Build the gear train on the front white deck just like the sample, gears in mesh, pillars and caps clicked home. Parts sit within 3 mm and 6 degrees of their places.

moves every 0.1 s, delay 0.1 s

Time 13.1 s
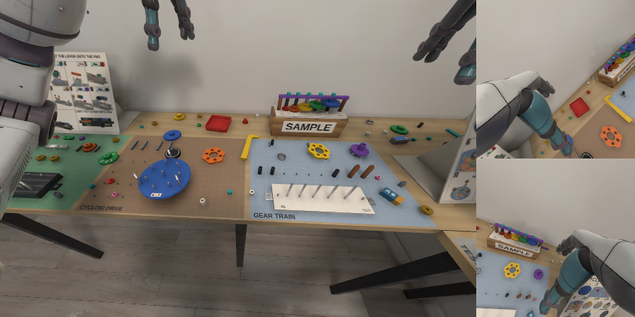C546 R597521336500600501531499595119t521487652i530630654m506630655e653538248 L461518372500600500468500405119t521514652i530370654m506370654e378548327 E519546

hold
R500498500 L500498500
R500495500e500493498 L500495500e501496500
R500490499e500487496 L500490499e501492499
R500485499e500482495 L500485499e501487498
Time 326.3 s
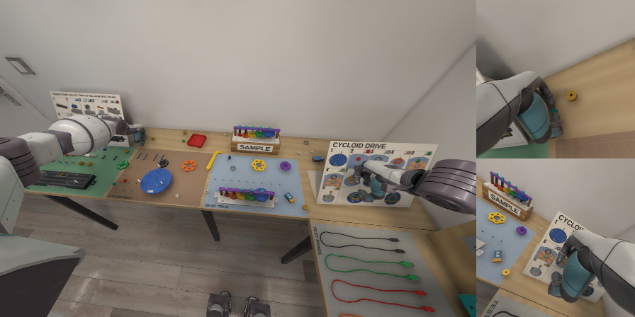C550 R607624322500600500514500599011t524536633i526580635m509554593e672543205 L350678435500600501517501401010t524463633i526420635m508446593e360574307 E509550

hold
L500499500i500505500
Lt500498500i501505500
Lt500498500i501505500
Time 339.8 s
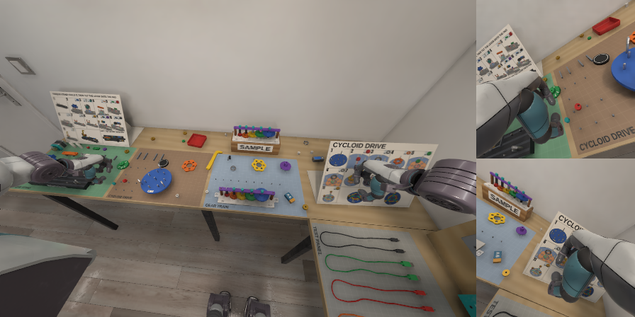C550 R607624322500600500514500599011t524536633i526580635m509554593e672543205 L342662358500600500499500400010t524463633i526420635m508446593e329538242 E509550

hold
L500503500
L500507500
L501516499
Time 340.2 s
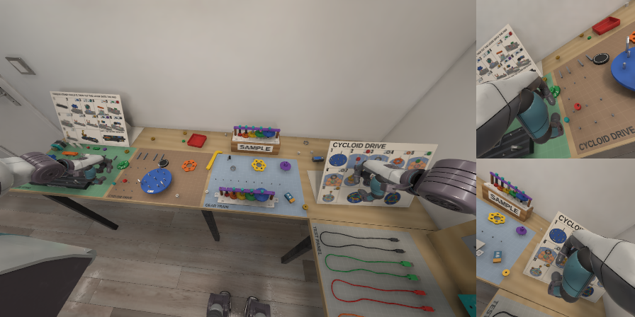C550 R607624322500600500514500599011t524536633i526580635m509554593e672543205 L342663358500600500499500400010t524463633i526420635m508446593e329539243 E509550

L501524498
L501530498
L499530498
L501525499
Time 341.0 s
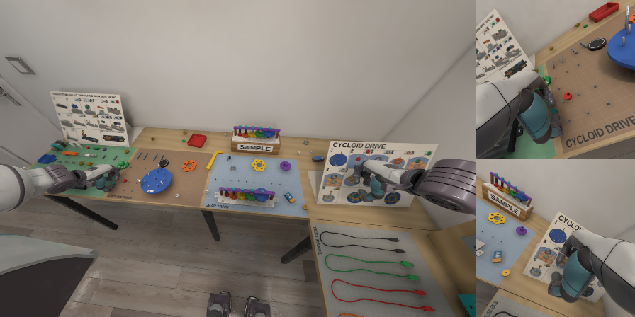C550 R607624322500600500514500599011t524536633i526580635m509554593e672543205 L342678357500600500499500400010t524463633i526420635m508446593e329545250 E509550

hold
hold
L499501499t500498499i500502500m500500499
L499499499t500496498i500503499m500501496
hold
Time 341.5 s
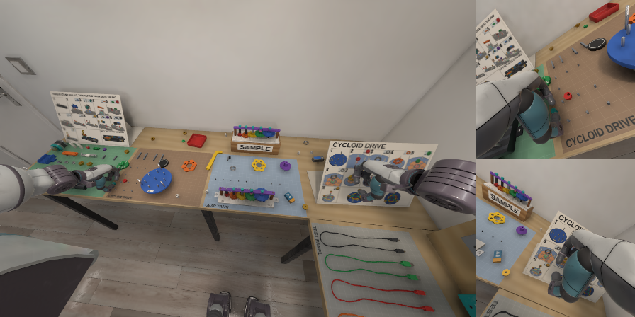C550 R607624322500600500514500599011t524536633i526580635m509554593e672543205 L342678357500600500499500400007t524462632i526422634m509446591e330545250 E509550

Lt500497499i500502499m500500496
L500499500i500502500m500500496
Lt500502502i500499502m500499504
Lt500499502i500502502
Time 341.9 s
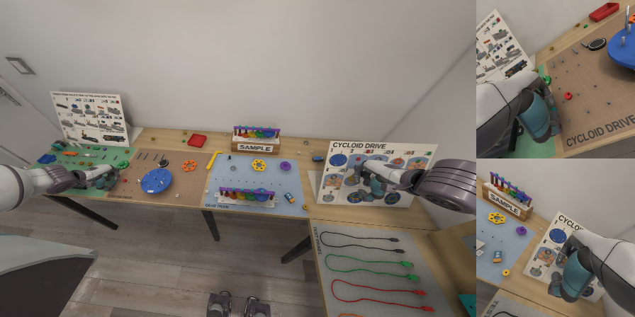C550 R607624322500600500514500599011t524536633i526580635m509554593e672543205 L342678357500600500499500400004t525459632i527424634m509446588e330544250 E509550

Lt499497501i500503501
Lt500495500i501505500
Lt500496500i501505500
Lt500501500i500501500
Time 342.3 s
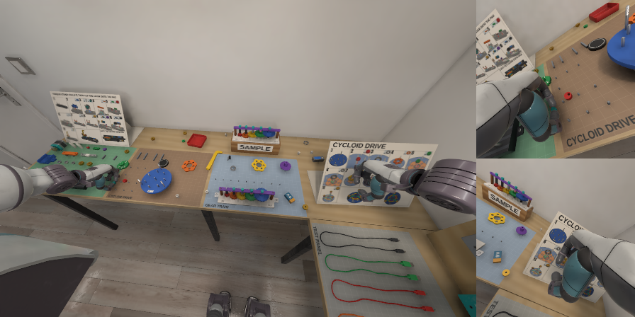C550 R607624322500600500514500599011t524536633i526580635m509554593e672543205 L342678357500600500499500400000t524457633i527427636m509446592e330544250 E509550

L500499500t500499499i500502499m500500498
L500495500t500498498i500502498m500501496
L500488500t501496498i501504498
L500474499m500500496
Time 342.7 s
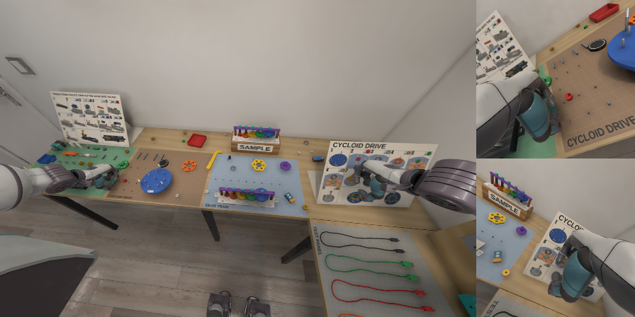C550 R607624322500600500514500599011t524536633i526580635m509554593e672543205 L342676357500600500499500400000t524457633i527427635m509446589e329543249 E509550

L501462499m500500496
L500460500t500496499m500500496e498485480
L501469500m500500496e499490484
L501484500m500500496e499497490
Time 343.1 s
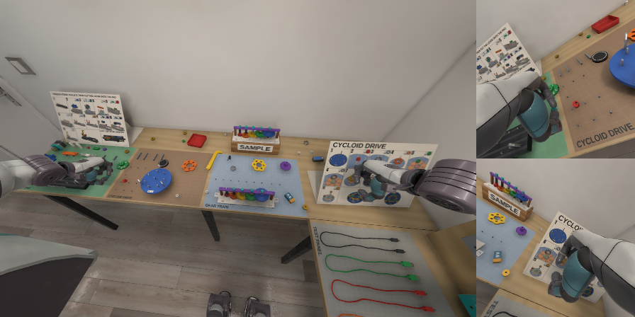C550 R607624321500600500514500599011t524536633i526580635m509554593e672543205 L342661356500600500499500400000t524456633i527428635m509446584e328537241 E509550

Lt501496499i500504498m500500496e500497497
hold
Lm500499498
hold
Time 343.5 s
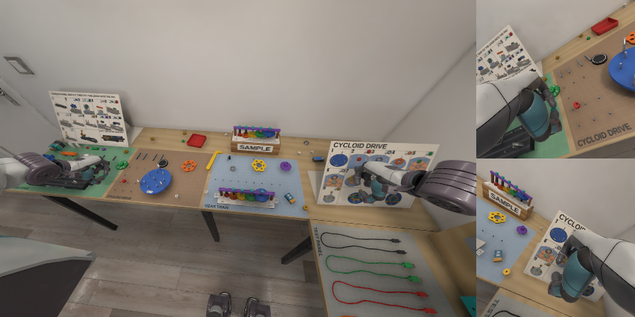C550 R607623320500600500514500599011t524536633i526580635m509554593e672543203 L342659355500600500499500400000t524456633i527428635m509446580e329536239 E509550

hold
Lm500499499
L500501500
L500502500
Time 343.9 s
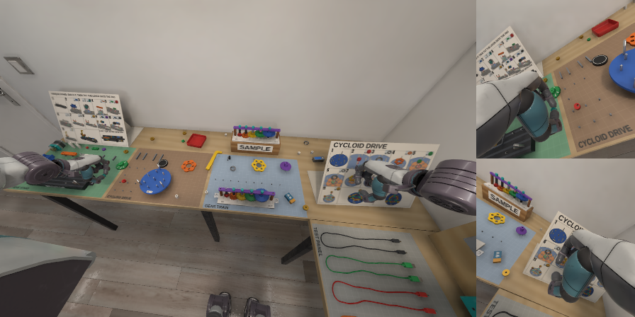C550 R607623321500600500514500599011t524536633i526580635m509554593e672543204 L342659356500600500499500400000t524456633i527428635m509444579e328536240 E509550

hold
hold
hold
L500498499t501495498i501505498
L500494500i501506497
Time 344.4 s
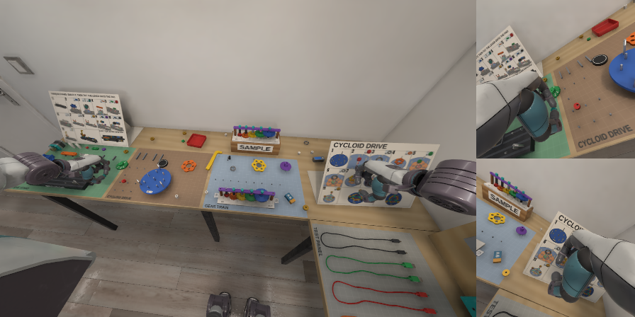C550 R607623321500600500514500599011t524536633i526580635m509554593e672543204 L342659356500600500499500400000t524456633i527428635m509444579e328536239 E509550

L501486500t501494497
L504479500
L511474498
L521474497t500496499i501505498
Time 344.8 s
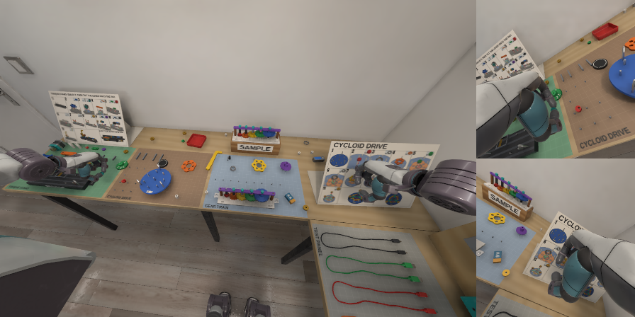C550 R607623321500600500514500599011t524536633i526580635m509554593e672543204 L344652355500600500499500400000t525456633i527428635m509444579e329533236 E509550

L534480496500501500500t500498499i501503498m500500501e499499489
L543488495m500501502
L551494495t500497499
L555502493499501500500i500504499
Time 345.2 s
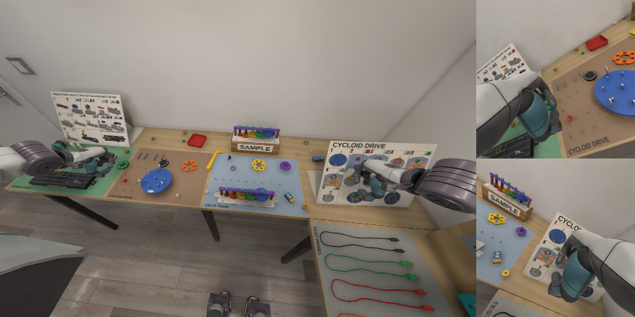C550 R607625322500600500514500599011t524536633i526580635m509554593e672544206 L361647355500600500499500400000t524456633i527428635m509445581e328534235 E509550

L557500495t500495498i500504498
L557499495500502499500t501495498i501505498m500499499
L558500493t501494498i501506497m500499498
L557500493
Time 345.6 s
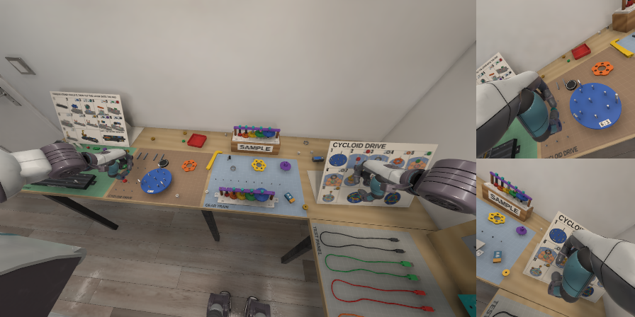C550 R607624322500600500514500599011t524536633i526580635m509554593e672543205 L384646352500600500497500400000t524456633i527428636m509444580e328537240 E509550

L557501494500501500500
L556501494500502500500
L557500494
L557500494
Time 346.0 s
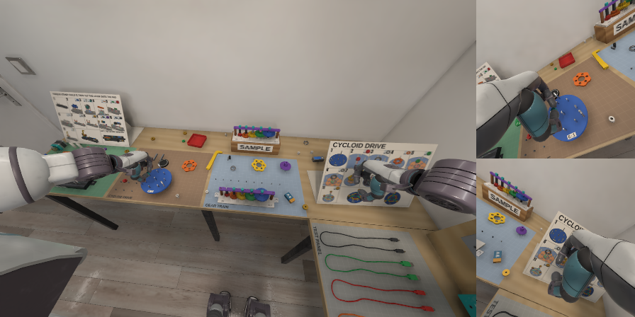C550 R607624322500600500514500599011t524536633i526580635m509554593e672543205 L407647349500600500495500400000t524456633i527428636m509444579e330543250 E509550

L558500494500501500500
L557500493500502500500
L557500493e513520543
L557500493
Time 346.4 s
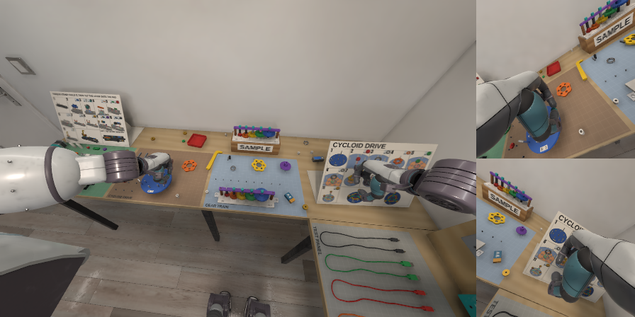C550 R607624322500600500514500599011t524536633i526580635m509554593e672543205 L430647347500600500493500400000t524456633i527428636m509444579e334551266 E509550

L557499494500501500500
L557500493499502500500
L557501494
L558501494500501500500
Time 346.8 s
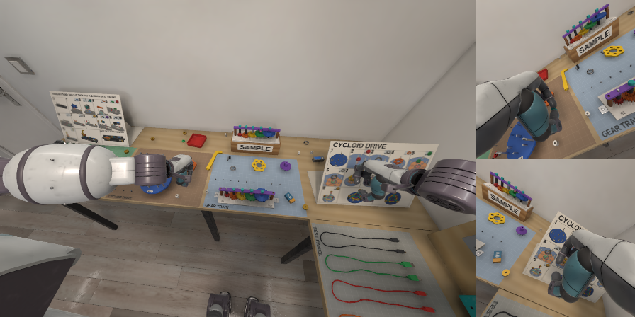C550 R607624322500600500514500599011t524536633i526580635m509554593e672543205 L453646344500600500492500400000t524456633i527428636m509444579e343561286 E509550

L558500493500501500500e538526552
L557500493e541524550
L552502494500501500500e542524544
L546507494500501500500e540524537
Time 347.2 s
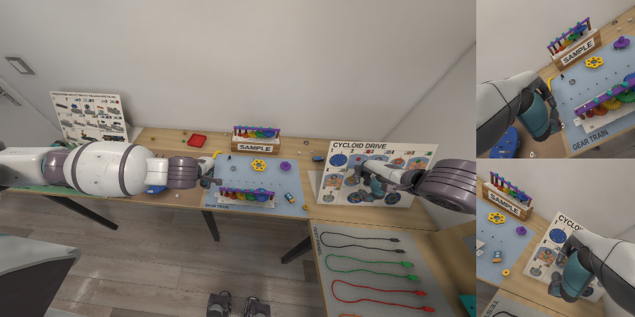C550 R607624322500600500514500599011t524536633i526580635m509554593e672543205 L476647341500600500491500400000t524456633i527428636m509444579e359572306 E509550

L535513495e532521526
L524516498501501500500
L512518499
L505518498t501497499i501504498
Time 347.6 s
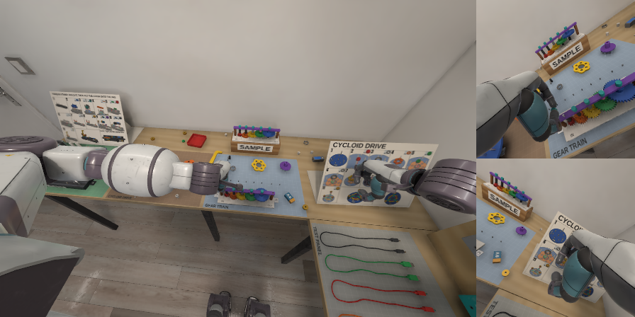C550 R607624322500600500514500599011t524536633i526580635m509554593e672543205 L487653340500600500489500401000t524456633i527428636m509444579e369580314 E509550

L501511500t501498499i501503499m500500501
L500506500m500501502
Lm500501503
Li500503498
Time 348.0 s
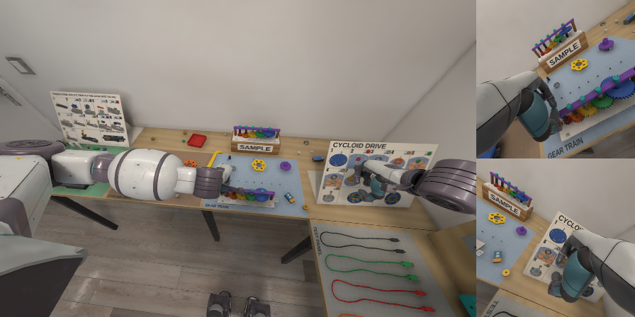C550 R607624322500600500514500599011t524536633i526580635m509554593e672543205 L487656340500600500489500401000t525456633i527428636m509445581e370582313 E509550

hold
Lt500497499
hold
hold
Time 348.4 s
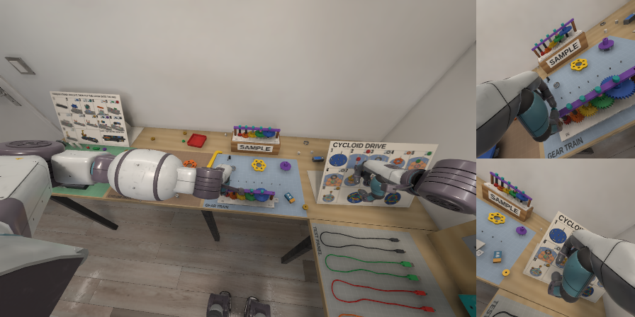C550 R607624322500600500514500599011t524536633i526580635m509554593e672543205 L487656340500600500489500401000t524456633i527428635m509445582e370582313 E509550

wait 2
L500499501
hold
L500499500
hold
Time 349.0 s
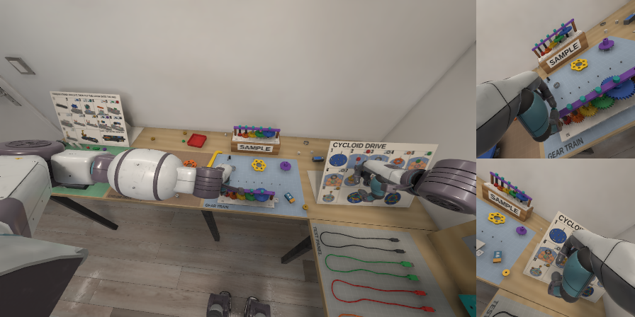C550 R607624322500600500514500599011t524536633i526580635m509554593e672543205 L487656340500600500489500401000t524456633i527428635m509445582e370581313 E509550

hold
L500503500
L501506500
L501508500499500501500
L501508500
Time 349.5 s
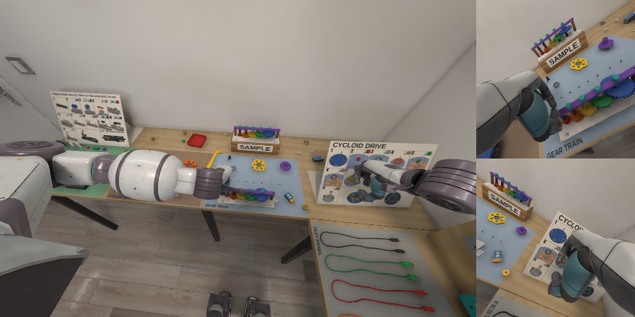C550 R607624322500600500514500599011t524536633i526580635m509554593e672543205 L488657340500600500489500401000t524456633i527428635m509445582e370582313 E509550

L500507500
L500505499
Lt501496499i501504499m500500499
Lt501496498i501505498m500499498
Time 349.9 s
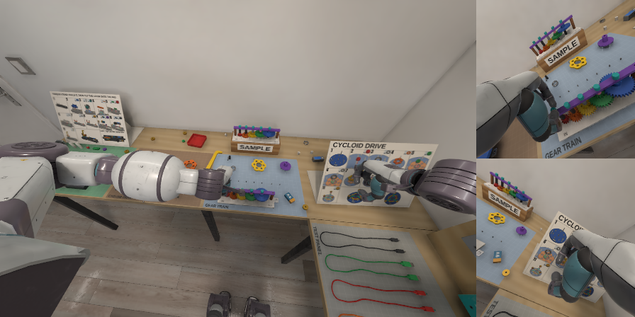C550 R607624322500600500514500599011t524536633i526580635m509554593e672543205 L488659340499600500489500401000t524456633i527427635m509445582e371583313 E509550

Lt501495499
Lt501495498i501506497m500499498
Lt501494498i501507497
hold
